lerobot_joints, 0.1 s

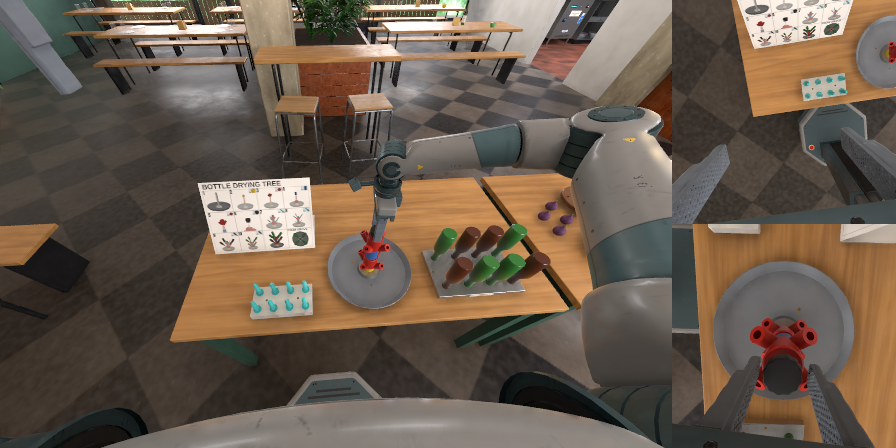R joints 92 36 -109 109 -94 73 -10, 560 -165 256, 0 0 -100, 99 -12 0, 54. L joints -9 138 32 101 140 -94 31, 447 359 723, 0 0 -100, 0 -100 0, 128. Torso joints 876. Base. Camera 132 -5 816, 64 -5 -77, -7 -100 0
{"right_j1.pos": 92.4, "right_j2.pos": 35.9, "right_j3.pos": -108.5, "right_j4.pos": 109.3, "right_j5.pos": -93.8, "right_j6.pos": 73.1, "right_j7.pos": -9.6, "right_grip.pos": 42, "left_j1.pos": -8.5, "left_j2.pos": 137.8, "left_j3.pos": 32.2, "left_j4.pos": 101.5, "left_j5.pos": 140.0, "left_j6.pos": -94.3, "left_j7.pos": 31.5, "left_grip.pos": 100, "t1.pos": 875.8, "forward.pos": 0.0, "left.pos": 0.0, "turn_left.pos": 0.0}

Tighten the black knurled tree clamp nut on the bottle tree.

{"right_j1.pos": 93.1, "right_j2.pos": 35.5, "right_j3.pos": -109.5, "right_j4.pos": 109.4, "right_j5.pos": -93.4, "right_j6.pos": 72.6, "right_j7.pos": -46.4, "right_grip.pos": 42, "left_j1.pos": -8.5, "left_j2.pos": 137.8, "left_j3.pos": 32.2, "left_j4.pos": 101.5, "left_j5.pos": 140.0, "left_j6.pos": -94.3, "left_j7.pos": 31.5, "left_grip.pos": 100, "t1.pos": 875.8, "forward.pos": 0.0, "left.pos": 0.0, "turn_left.pos": 0.0}
